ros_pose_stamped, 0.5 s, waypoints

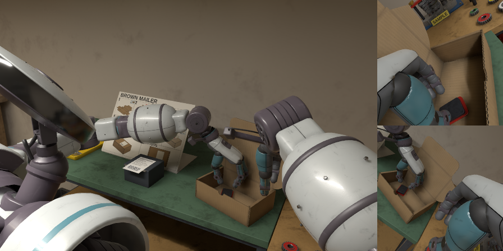R 556 -311 1086, 13 4 -99, 96 26 14, 36, tips 21 30 153, 30 86 155, 6 86 155. L 781 -96 906, 7 0 -100, -34 94 -2, 34, tips 22 -33 152, 29 -87 154, 6 -88 154. Base. Camera -108 -528 1470, 77 53 -34, 58 -82 3
right_pose: {position: {x: 0.5565, y: -0.3109, z: 1.0857}, orientation: {x: 0.606, y: 0.793, z: 0.055, w: 0.040}}
right_gripper: {position: 0.0357}
right_thumb: {thumb_x: 0.0215, thumb_y: 0.0301, thumb_z: 0.1534}
right_index: {index_x: 0.0298, index_y: 0.0859, index_z: 0.1545}
right_middle: {middle_x: 0.0059, middle_y: 0.0864, middle_z: 0.1546}
left_pose: {position: {x: 0.7807, y: -0.0958, z: 0.9058}, orientation: {x: -0.174, y: 0.984, z: -0.004, w: 0.034}}
left_gripper: {position: 0.0341}
left_thumb: {thumb_x: 0.0222, thumb_y: -0.0331, thumb_z: 0.1520}
left_index: {index_x: 0.0294, index_y: -0.0871, index_z: 0.1540}
left_middle: {middle_x: 0.0060, middle_y: -0.0881, middle_z: 0.1541}
base: {forward: 0.0000, left: 0.0000, turn_left: 0.000}

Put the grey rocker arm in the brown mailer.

right_pose: {position: {x: 0.5561, y: -0.3110, z: 1.0856}, orientation: {x: 0.606, y: 0.793, z: 0.056, w: 0.040}}
right_gripper: {position: 0.0358}
right_thumb: {thumb_x: 0.0212, thumb_y: 0.0300, thumb_z: 0.1533}
right_index: {index_x: 0.0298, index_y: 0.0859, index_z: 0.1547}
right_middle: {middle_x: 0.0058, middle_y: 0.0860, middle_z: 0.1549}
left_pose: {position: {x: 0.7264, y: -0.0670, z: 0.9625}, orientation: {x: -0.198, y: 0.980, z: -0.003, w: 0.032}}
left_gripper: {position: 0.0257}
left_thumb: {thumb_x: 0.0217, thumb_y: -0.0358, thumb_z: 0.1526}
left_index: {index_x: 0.0294, index_y: -0.0824, index_z: 0.1540}
left_middle: {middle_x: 0.0059, middle_y: -0.0827, middle_z: 0.1542}
base: {forward: -0.0001, left: 0.0000, turn_left: 0.000}
